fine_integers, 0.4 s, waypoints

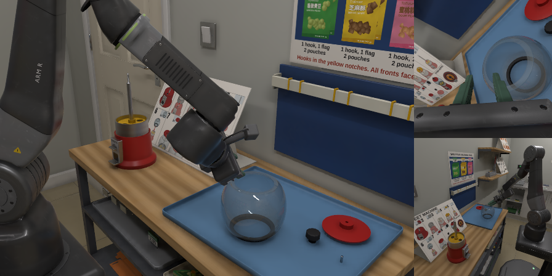R 493 -153 177, 76 26 -59, -21 -76 -62, 34. Base. Camera -74 -699 560, 61 70 -37, 75 -66 0
49326,-15295,17729,-23336,6406,-10175,3406,0,0,0

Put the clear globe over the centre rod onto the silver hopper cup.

54015,-13359,13156,-23232,6513,-10234,3406,3,-16,1
